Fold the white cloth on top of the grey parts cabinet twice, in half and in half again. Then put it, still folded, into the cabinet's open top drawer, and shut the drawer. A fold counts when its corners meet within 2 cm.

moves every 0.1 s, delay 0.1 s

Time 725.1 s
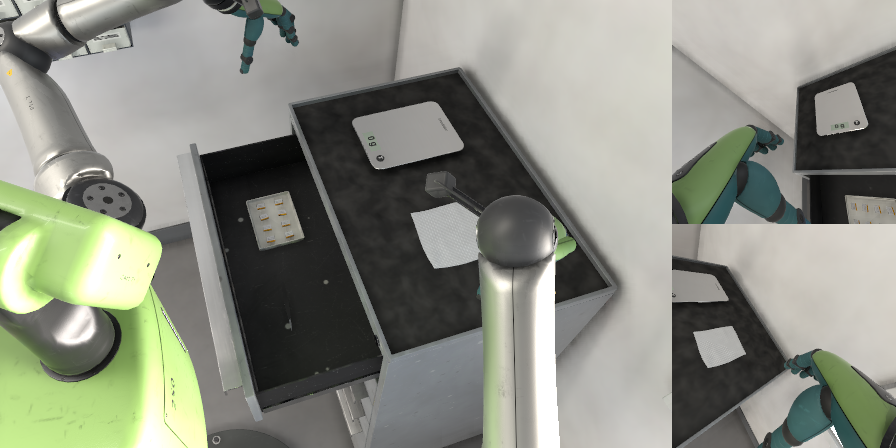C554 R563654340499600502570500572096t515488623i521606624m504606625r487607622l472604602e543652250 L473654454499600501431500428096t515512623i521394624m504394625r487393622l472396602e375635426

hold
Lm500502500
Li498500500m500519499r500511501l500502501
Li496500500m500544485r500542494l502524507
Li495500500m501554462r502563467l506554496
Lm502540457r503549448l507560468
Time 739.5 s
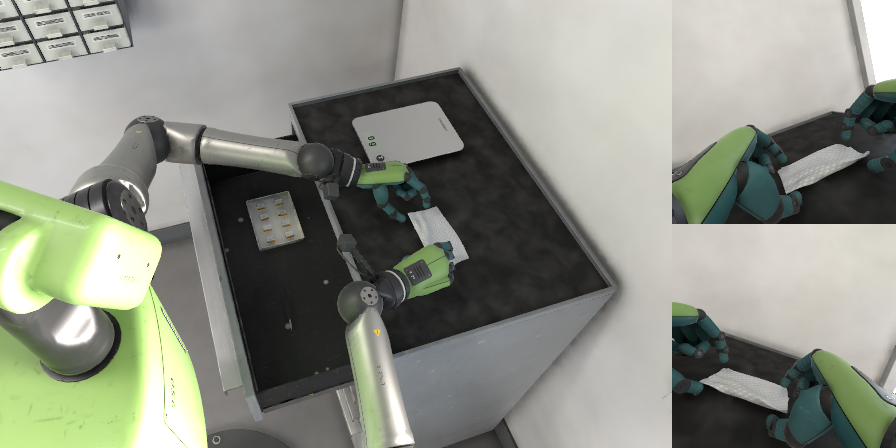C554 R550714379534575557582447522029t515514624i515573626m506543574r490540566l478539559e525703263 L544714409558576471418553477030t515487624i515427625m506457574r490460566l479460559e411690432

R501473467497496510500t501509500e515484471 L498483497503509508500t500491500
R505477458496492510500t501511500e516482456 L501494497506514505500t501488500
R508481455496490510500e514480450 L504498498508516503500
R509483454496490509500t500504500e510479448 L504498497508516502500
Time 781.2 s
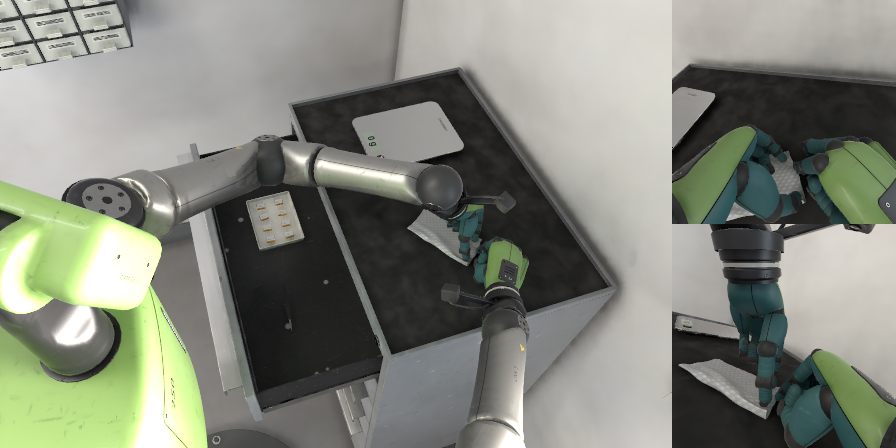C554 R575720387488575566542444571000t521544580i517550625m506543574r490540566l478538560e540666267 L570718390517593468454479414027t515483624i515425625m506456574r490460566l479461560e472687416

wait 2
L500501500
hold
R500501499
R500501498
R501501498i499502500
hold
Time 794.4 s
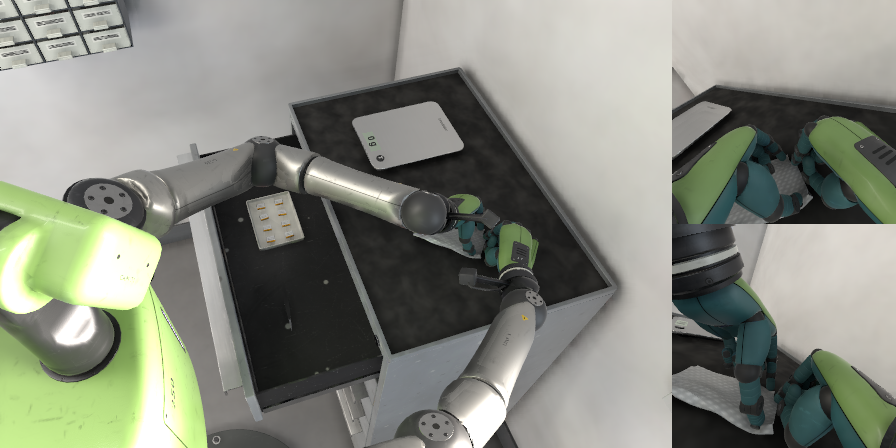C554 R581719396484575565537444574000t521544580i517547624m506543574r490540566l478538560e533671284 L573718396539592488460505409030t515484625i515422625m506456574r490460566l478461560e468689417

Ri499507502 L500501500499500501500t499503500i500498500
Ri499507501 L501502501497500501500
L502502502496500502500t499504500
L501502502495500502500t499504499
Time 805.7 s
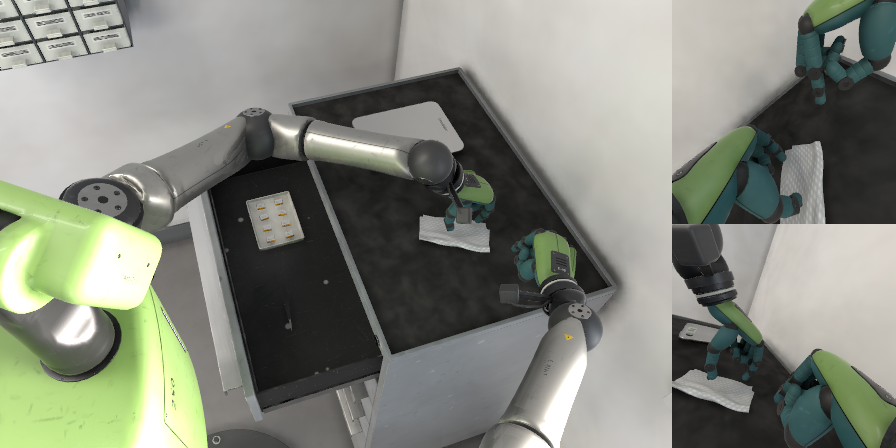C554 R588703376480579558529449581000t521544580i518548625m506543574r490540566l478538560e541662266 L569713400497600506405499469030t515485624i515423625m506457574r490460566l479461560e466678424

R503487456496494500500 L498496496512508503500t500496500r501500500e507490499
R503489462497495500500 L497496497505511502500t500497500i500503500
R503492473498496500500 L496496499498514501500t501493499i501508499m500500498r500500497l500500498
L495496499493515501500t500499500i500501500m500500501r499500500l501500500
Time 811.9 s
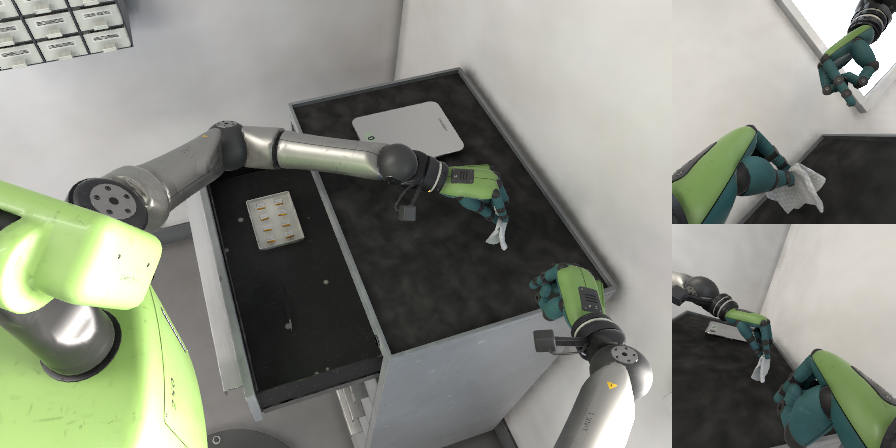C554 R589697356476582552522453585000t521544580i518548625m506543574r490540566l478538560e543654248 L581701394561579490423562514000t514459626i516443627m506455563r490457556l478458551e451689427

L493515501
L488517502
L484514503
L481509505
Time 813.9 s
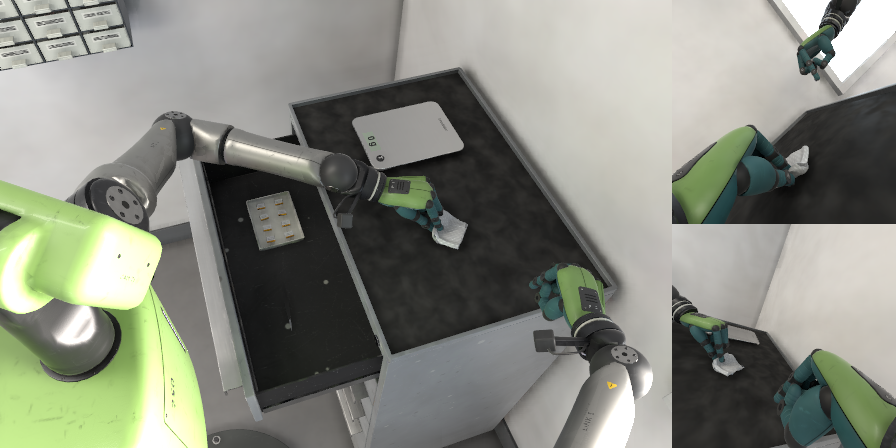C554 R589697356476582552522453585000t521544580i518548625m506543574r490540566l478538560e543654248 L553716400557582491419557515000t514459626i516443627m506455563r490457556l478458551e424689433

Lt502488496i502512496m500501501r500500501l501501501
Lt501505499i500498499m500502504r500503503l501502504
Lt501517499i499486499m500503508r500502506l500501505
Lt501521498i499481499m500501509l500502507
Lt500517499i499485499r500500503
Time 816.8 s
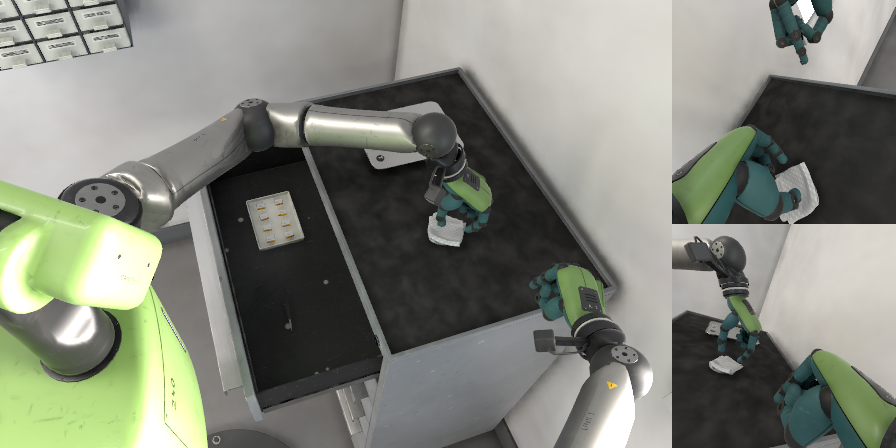C554 R589697356476582551522453585000t521544580i518548625m506543574r490540566l478538560e543654248 L563708393483599504403483518022t515479624i515427625m507457575r490460566l479461559e466674425

L509510494503500518500
L507512495504500517500
L503514497503500514500
L499516499503500511500
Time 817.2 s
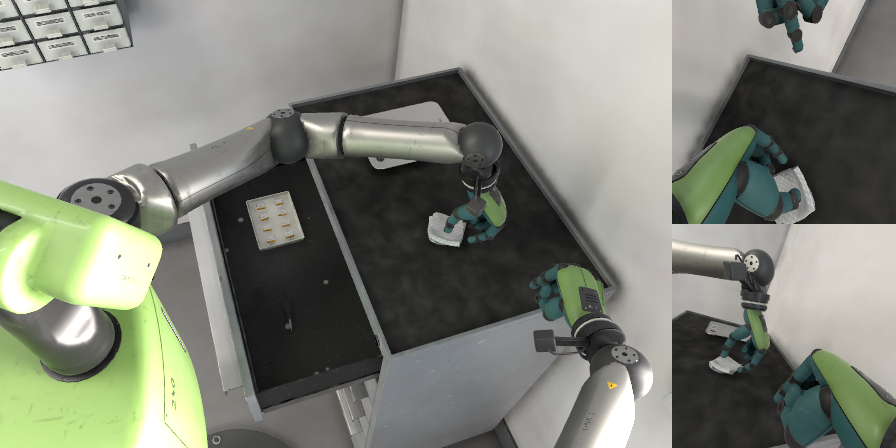C554 R589697356476582551522453585000t521544580i518548625m506543574r490540566l478538560e543654248 L565712391458590509411457517022t515479624i515427625m507457575r490460566l479461559e481670415

L494512501502500506500
L489505502
L486501503
L487500503
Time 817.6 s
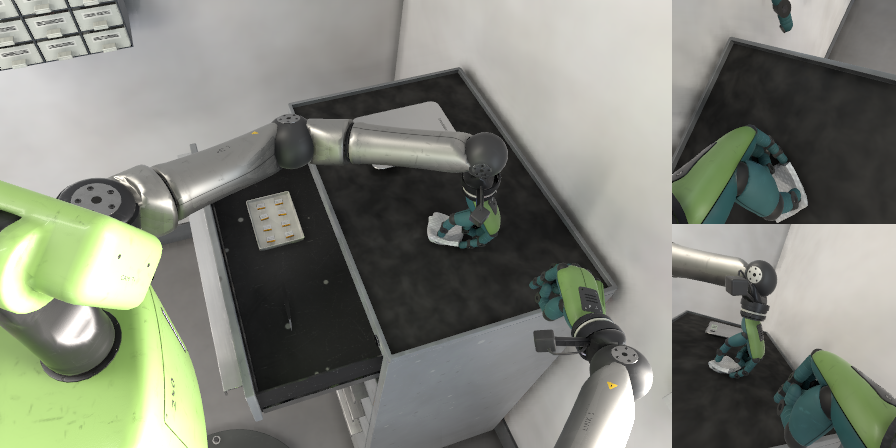C554 R589697356476582552522453585000t521544580i518548625m506543574r490540566l478538560e543654248 L561716392451587510415450516022t515479624i515427625m507457575r490460566l479461559e483671412

L491497504500500499500
L493493505499500497500
L494490506498500493500e485497515
L494488508498500491500
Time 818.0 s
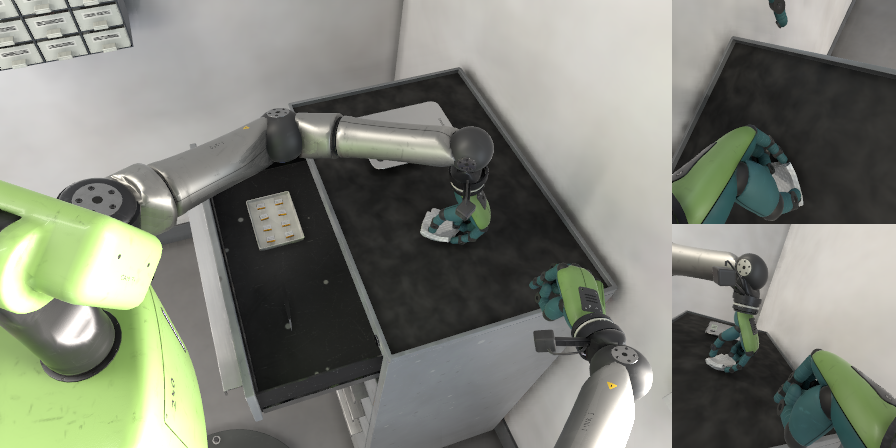C554 R589697356476582552522453585000t521544580i518548625m506543574r490540566l478538560e543654248 L558714393455589510413454516022t515479624i515427625m507457575r490460566l479461559e479671417

L496491506499500493500
L498497502
hold
hold
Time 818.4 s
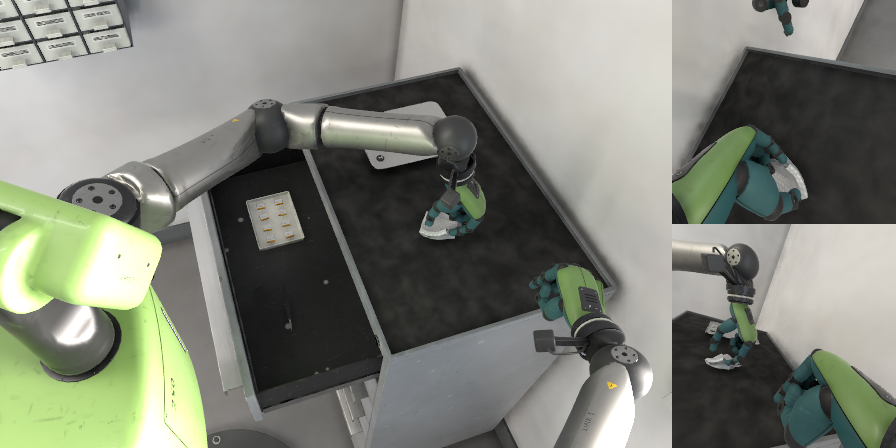C554 R589697356476582552522453585000t521544580i518548625m506543574r490540566l478538560e543654248 L557711395462592509409461517022t515479624i515427625m507457575r490460566l479461559e473671422

hold
hold
L502501500t500499500i500501500
L504503500t500495500i500504500
L505504499
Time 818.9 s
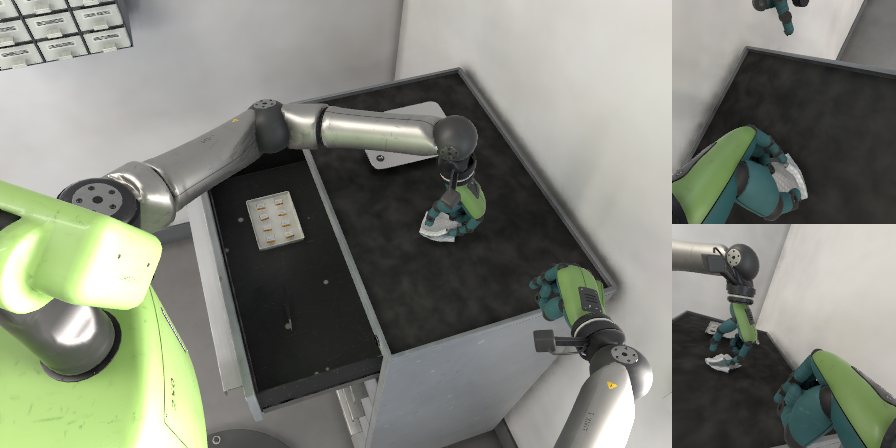C554 R589697356476582552522453585000t521544580i518548625m506543574r490540566l478538560e543654248 L557712395462592509409461517022t515479624i515427625m507457575r490460566l479461559e473671421

L504503499t500495500i500504500
L504502499t500496500i500504500
L503502500t500496500i500504500
L502502500t500496500i500504500
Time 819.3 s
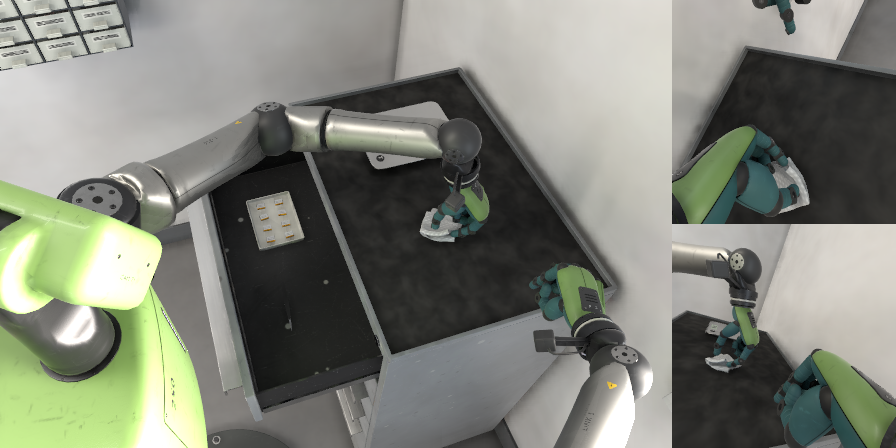C554 R589697356476582552522453585000t521544580i518548625m506543574r490540566l478538560e543654248 L559713395462592509410461517014t515473624i515432625m507457575r490460566l479461559e474671420

Lt499496500i500504500
Lt499496500i500505500
Lt499496500i500505500
Lt500496500i500505500
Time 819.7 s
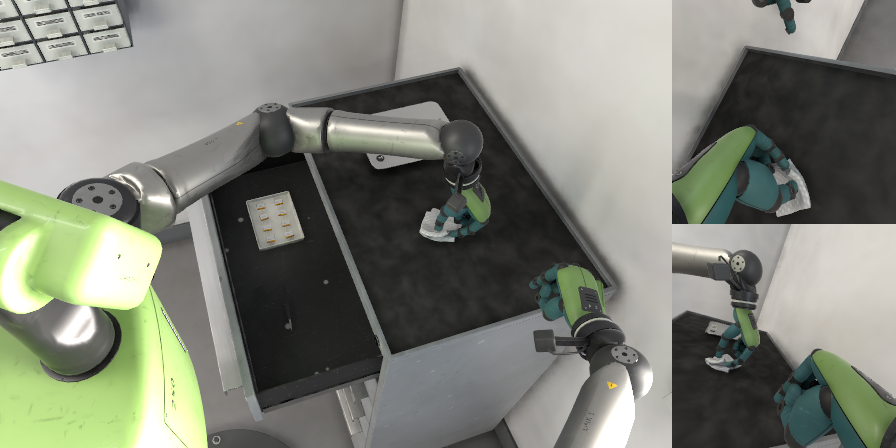C554 R589697356476582552522453585000t521544580i518548625m506543574r490540566l478538560e543654248 L559714395462592509410461517007t515468624i515437625m507457575r490460566l479461559e475671420

Lt500495500i500505500
Lt500495500i500505500
Lt500495500i501505500
Lt500495500i501506500
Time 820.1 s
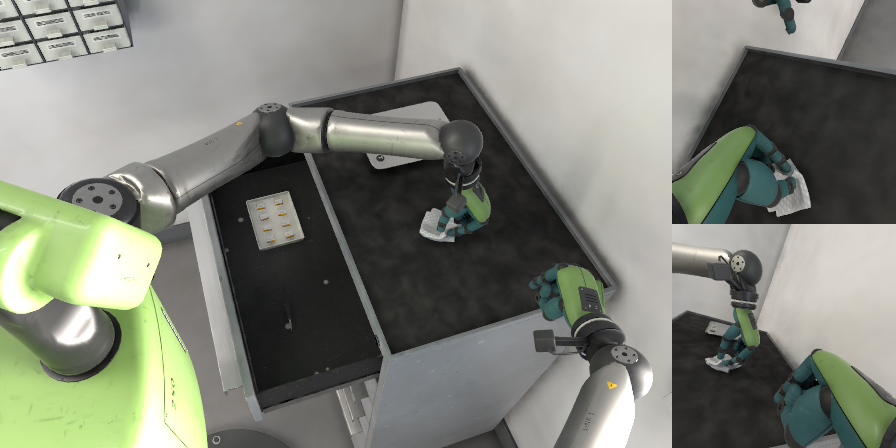C554 R589697356476582552522453585000t521544580i518548625m506543574r490540566l478538560e543654248 L559714395462592509410461517000t515463625i516443626m507457575r490460566l479461559e475671420

Lt500495500i501505500
Lt500494500i501507499
Lt500493499i501507498
L500499501i500504499
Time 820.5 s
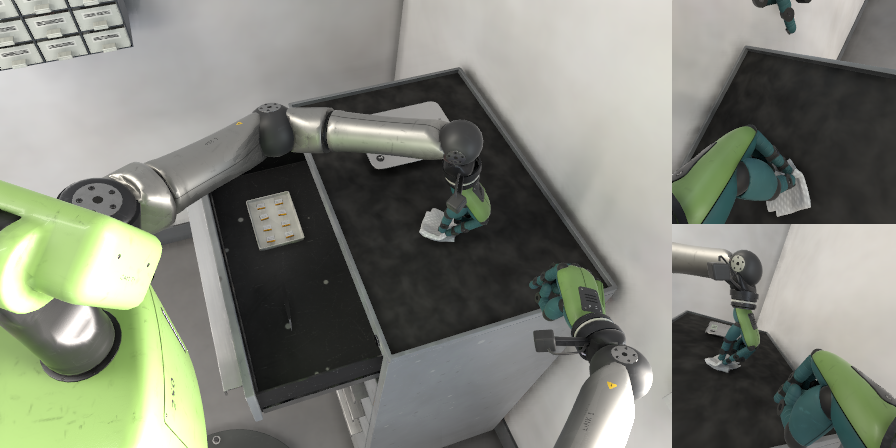C554 R589697356476582552522453585000t521544580i518548625m506543574r490540566l478538560e543654248 L559714395462592509410461517000t515460626i517446626m507457575r490460566l479461559e475671420

L498495501499500498500t501491497i501508498m500500499
L495491501499500496500t501487495i502513496m500500497r500500497l501499498
L490489502498500492500t502485494i503515494
L487487503497500488500m500500497r500500497l501500497
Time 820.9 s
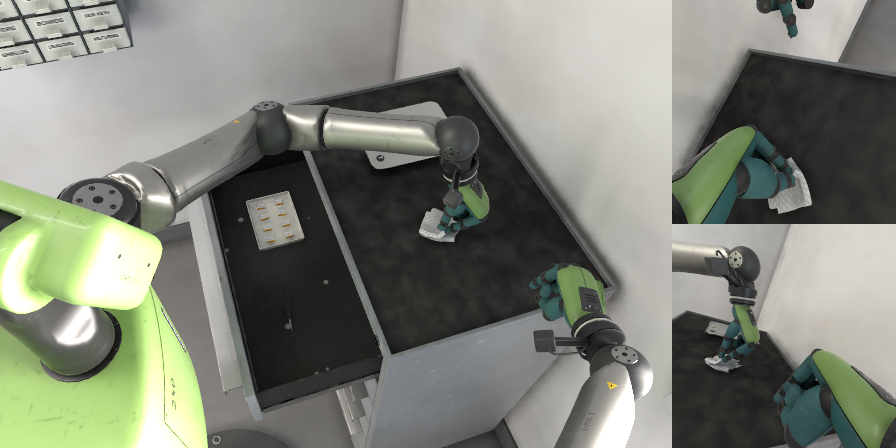C554 R589697356476582552522453585000t521544580i518548625m506543574r490540566l478538560e543654248 L558711395465593508408464517000t515460626i516447626m507457573r490460565l479461559e473671422

L482486505497500486500t501482495i502514495m500500497r500500497l500500498
L478488505497500485500m500500497l500500498
L475493505497500484500m500500497r500500497l500500498
L473497506497500484500m500500497l500499498
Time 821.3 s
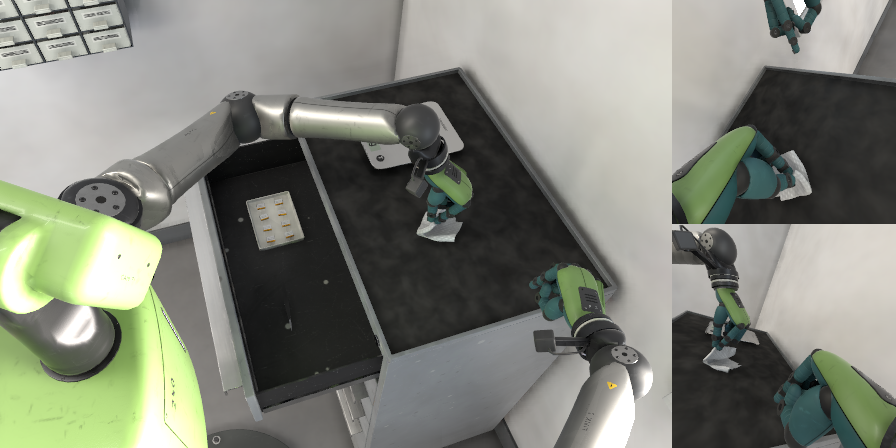C554 R589697356476582552522453585000t521544580i518548625m506543574r490540566l478538560e543654248 L552706397485599504403484518000t515460626i516448626m507457569r490460561l479460556e457673430

L471501507496500485500m500500497r500499497l500499498
L471506507496500485500m500500497l500499498
L472511506497500485500m500500497r500499498l500499498
L474514506497500485500m500499498l500499498
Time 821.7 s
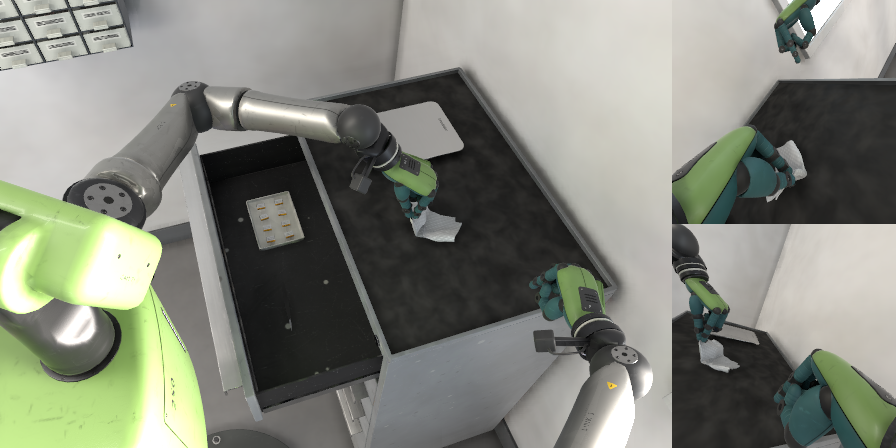C554 R589697356476582552522453585000t521544580i518548625m506543574r490540566l478538560e543654248 L540706399509600500402509518000t515459626i516447626m507457566r490459558l478459553e434673437

L478516506496500484500m500499498r499499499
L482516505496500484500m500499499
L485515504497500486500r500499499
L488511503498500489500r500499499
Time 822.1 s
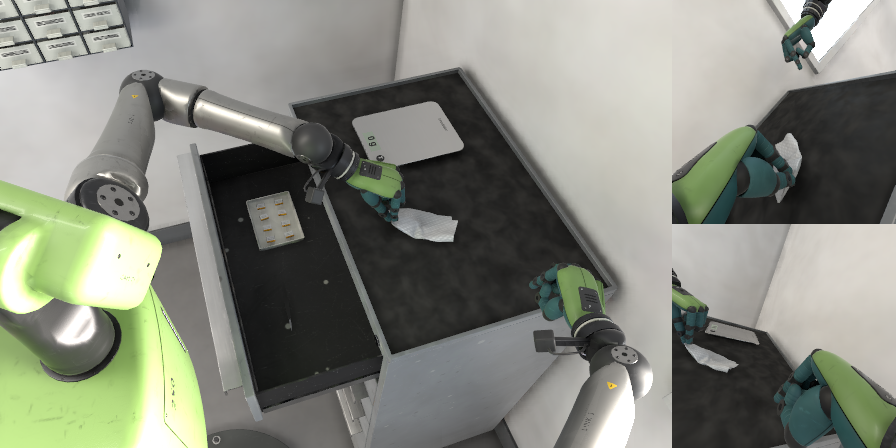C554 R589697356476582552522453585000t521544580i518548625m506543574r490540566l478538560e543654248 L531712402532595496407533517000t515459626i516447626m507455563r490458557l478458551e412668439

L493507501499500494500
L497503500499501498500
L500500500
hold
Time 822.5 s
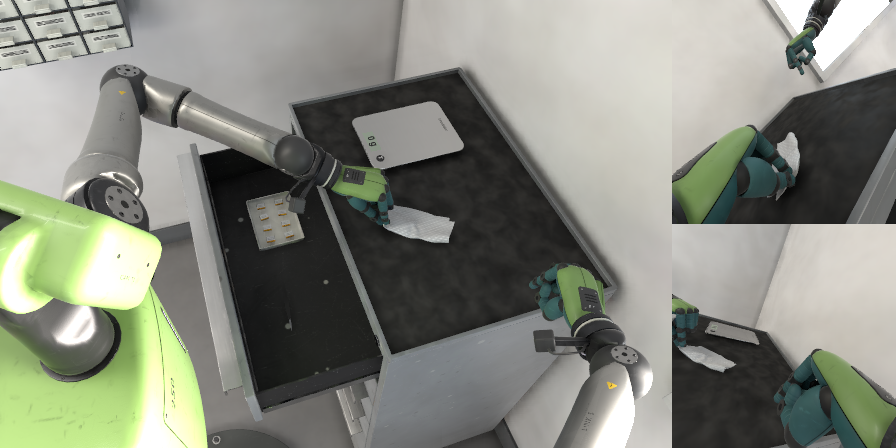C554 R589697356476582552522453585000t521544580i518548625m506543574r490540566l478538560e543654248 L528715402542591493411542517000t515459626i516447626m507455563r490457556l478458551e407665439

hold
hold
Lt501493497i501507497m500500502r500500502l500501501
Lt501508499i500492500m500501507r500502506l500501503
Lt501519499i499481500m500501507l501503506
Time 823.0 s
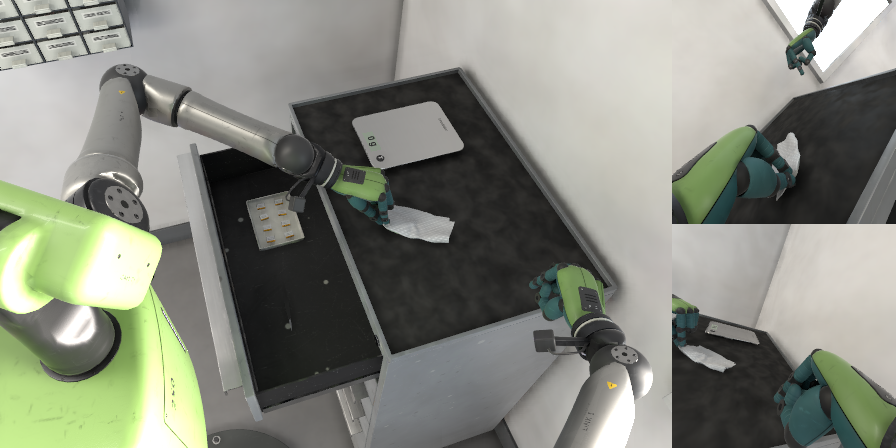C554 R589697356476582552522453585000t521544580i518548625m506543574r490540566l478538560e543654248 L528714402542591493411542517000t515461626i516448626m507455564r490458557l478459552e407665439

Lt500520499i498476500m500500506r500501507l501502507
Lt500514499i499485499m500500502
Lt500505499i500496499m500500502r500500502
Lm500500503r500500501
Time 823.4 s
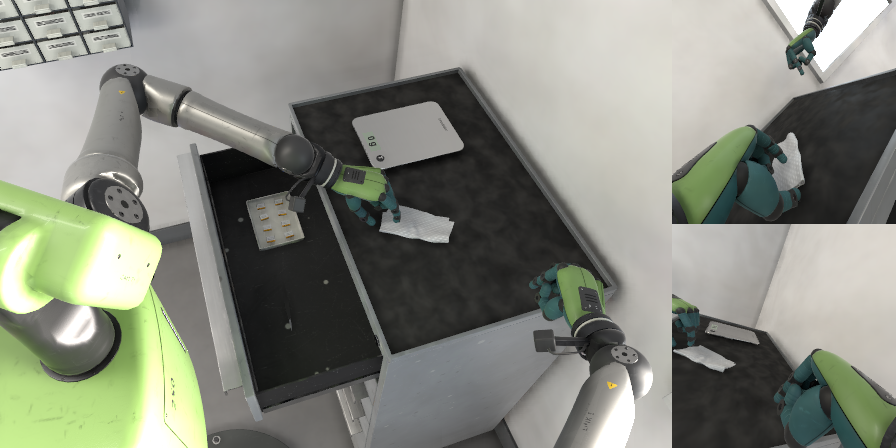C554 R589697356476582552522453585000t521544580i518548625m506543574r490540566l478538560e543654248 L528714402542591493411542517023t515480624i515426625m507456571r490459565l479461559e407665439

hold
L499496500500500501500
L499491501501499503500
L501485502502499507500
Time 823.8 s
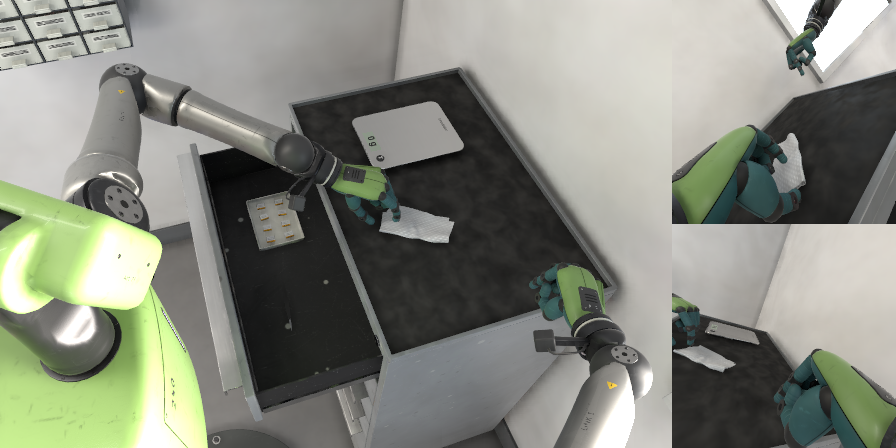C554 R589697356476582552522453585000t521544580i518548625m506543574r490540566l478538560e543654248 L528713402541591493411541517023t515480624i515427625m507456574r490459565l479461559e407665439

L506481502502500511500
L512479502502500514500
L517479501503500516500e537510501
L520483501503500515500
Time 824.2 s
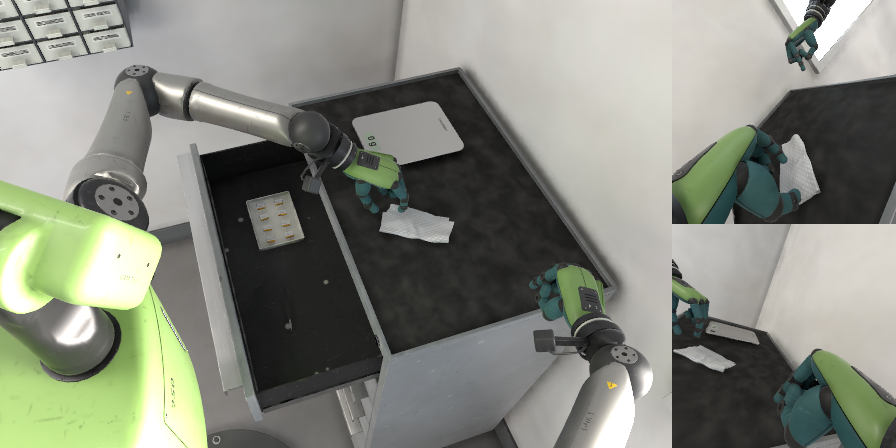C554 R589697356476582551522453585000t521544580i518548625m506543574r490540566l478538560e543654248 L531706404524597497405524517023t515480624i515427625m507456574r490459565l479461559e413666439

L521488501503500513500
L513494501502500508500
hold
L500500501500500500500
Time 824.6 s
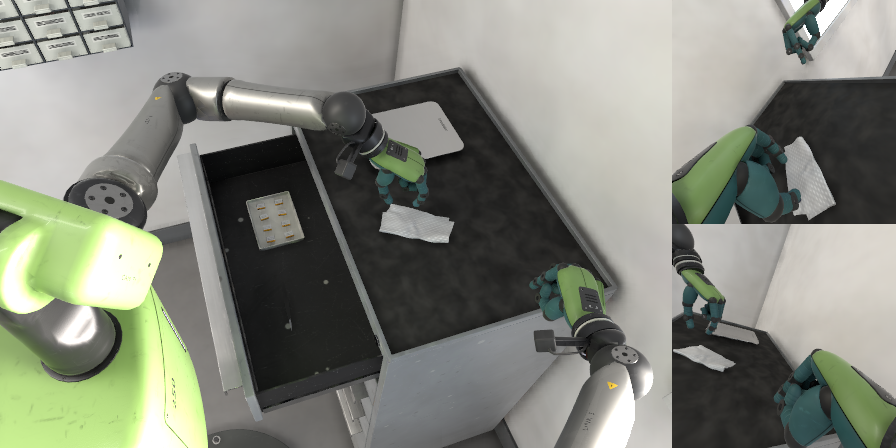C554 R589698356476582551522453585000t521544580i518548625m506543574r490540566l478538560e543654248 L537701404509600500402509518023t515480624i515427625m507456574r490459565l479461559e429670439

hold
hold
R487501507501498500500 L495505508496500505500
R474502515502495501500 L491510516491500510500
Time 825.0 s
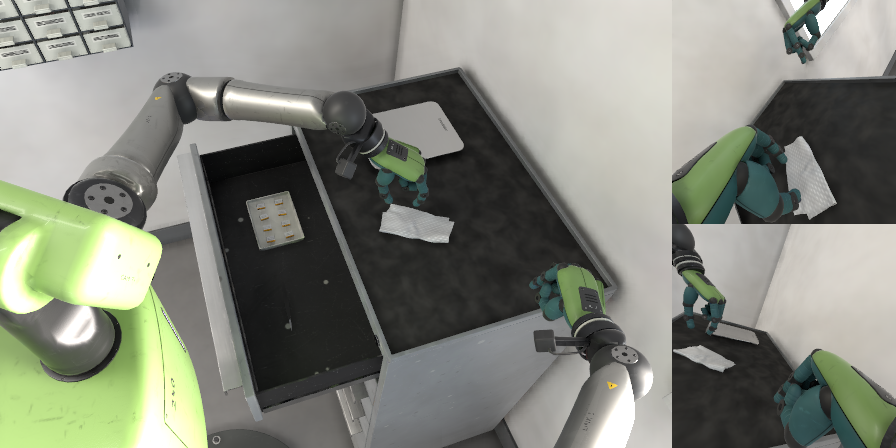C554 R589697357476582552522453585000t521544580i518548624m506543574r490540566l478538560e543654248 L537702404508600499402508518023t515480624i515427625m507456574r490459565l479461559e429670439

R467503521502493502500 L490513520489500511500
R463503524503492502500 L491513520489500511500
R461503525503492502500 L491514518491500511500
R460504525503491503500 L492515515493500511500
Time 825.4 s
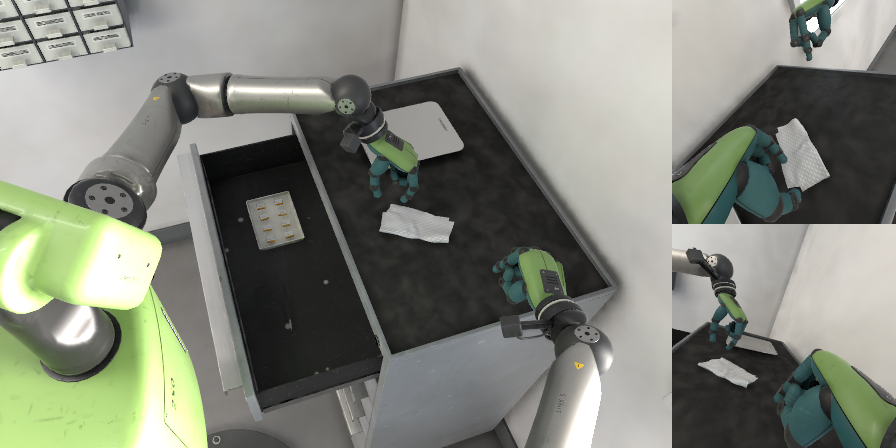C554 R573699366468579552513450585000t521544580i518548625m506543574r490540566l478538560e543656250 L532707412491598483402494518023t515480624i515427625m507456574r490459565l479461559e428670439

R460504525504491503500 L494519512497500510500
R460504526504492502500 L496522509500500509500
R462505528503492502500 L497519505
R465506529503493502500 L499514502
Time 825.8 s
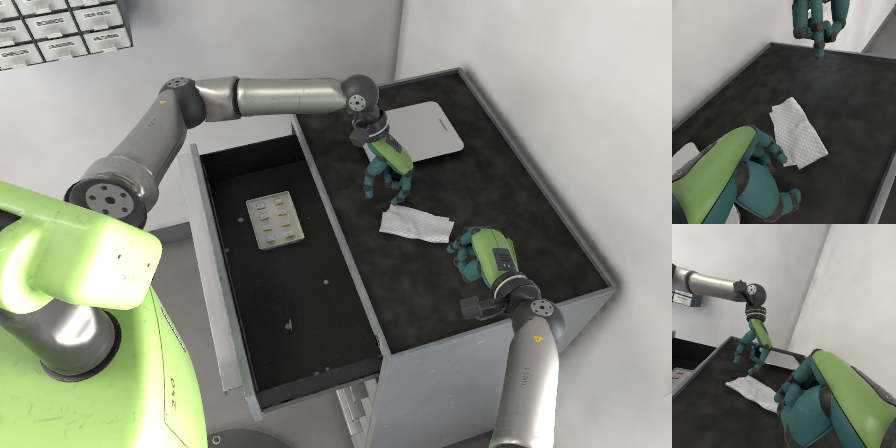C554 R555700378459576551504446584000t521544580i518548625m506543574r490540566l478538560e542660257 L529716417478595479404481518023t515480624i515427625m507456574r490459566l479461559e431672438

R469507530502496501500 L499508501
R473508530
R479508527 Li499499501
R484507521
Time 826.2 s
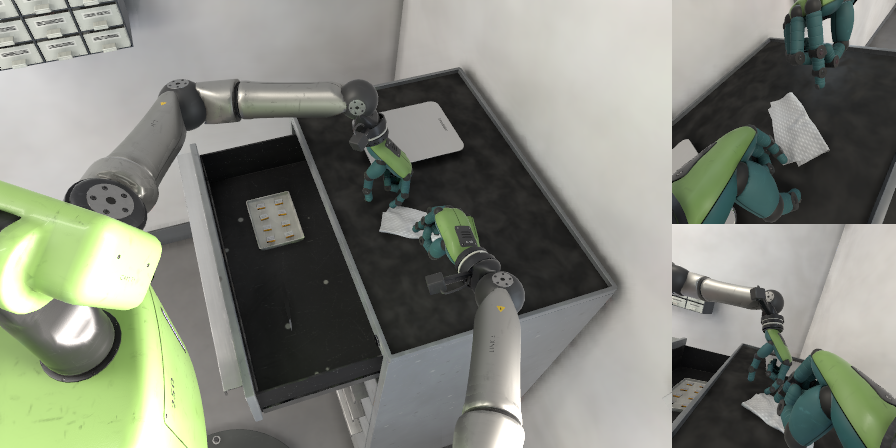C554 R542703391455574550500444583000t521544580i518548625m506543574r490540566l478538560e540664268 L529718417478595479403482518023t515480624i516428625m507456574r490459565l479461559e431673438

R491504512500500500500
Li499498500
hold
hold
L498502499
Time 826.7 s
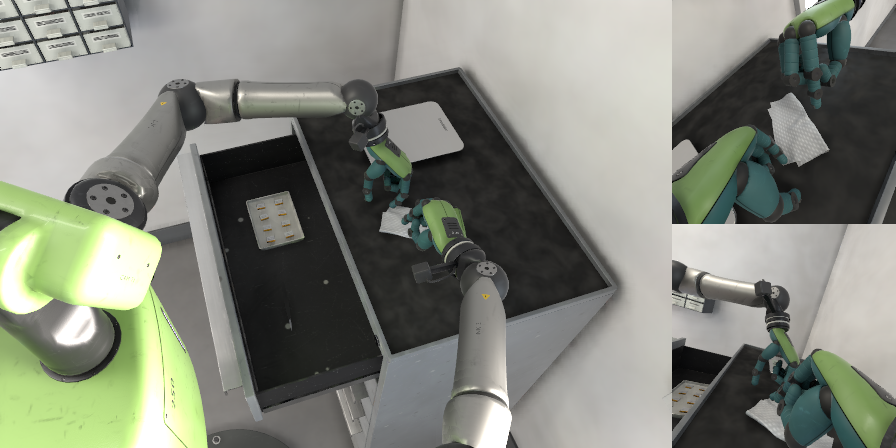C554 R538705395455574550500444583000t521544580i518548625m506543574r490540566l478538560e538666273 L529718417478595479403482518023t515480624i515428625m507456574r490459566l479461559e431673438

L497502497i499498500
L496502495
L495502494
L495502494i500498501
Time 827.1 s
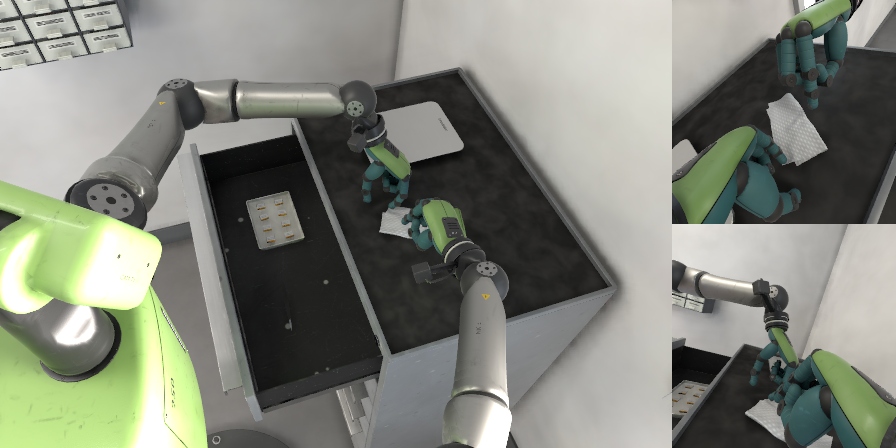C554 R538705395455574550500444583000t521544580i518548625m506543574r490540566l478538560e538666273 L528718416478595479403482518023t515480624i514427625m507456574r490459565l479461559e430673438

L495502494
L495502495
L496502496
hold
